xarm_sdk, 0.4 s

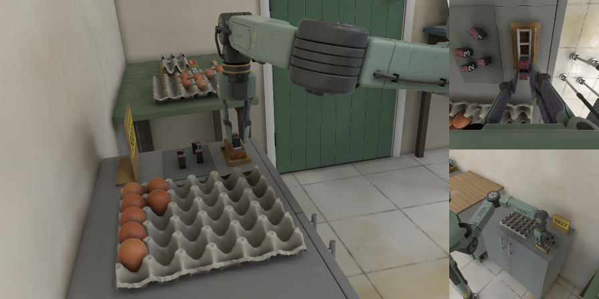R 686 -159 70, 7 2 -100, -97 -22 -7, 23. Base. Camera 632 744 435, 9 -91 -41, -99 -6 -9
arm.set_servo_cartesian([685.8, -159.1, 70.2, -175.9, 0.0, -77.3])
arm.set_gripper_position(162)
base.move(0.0, 0.0, 0.0)

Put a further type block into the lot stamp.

arm.set_servo_cartesian([686.9, -159.3, 80.2, -175.9, 0.0, -77.3])
base.move(-0.1, 0.0, 0.0)
